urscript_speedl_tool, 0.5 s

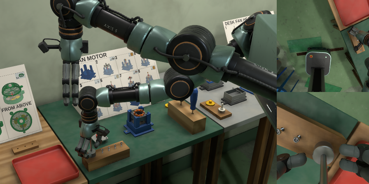R -167 900 1126, 0 100 0, -48 0 -87, 44, tips 0 -31 130, 12 30 130, -12 30 130. L -170 492 899, -3 100 2, -4 -2 100, 126, tips 0 75 145, 12 -74 147, -12 -74 147. Base. Camera 964, 1 49 87, 100 -1 0

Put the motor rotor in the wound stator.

speedl(in_tool([0.000, 0.000, 0.001, 0.00, 0.00, 0.00]), a=5) # right
rq_move(186) # right
set_thumb([0.000, 0.012, 0.000]) # right
set_index([0.000, -0.011, 0.000]) # right
set_middle([0.000, -0.011, 0.000]) # right
speedl(in_tool([0.000, 0.000, 0.000, 0.00, 0.00, 0.00]), a=5) # left
rq_move(0) # left
set_thumb([0.000, 0.000, 0.000]) # left
set_index([0.000, 0.000, 0.000]) # left
set_middle([0.000, 0.000, 0.000]) # left
set_base([0.000, 0.000, 0.000])
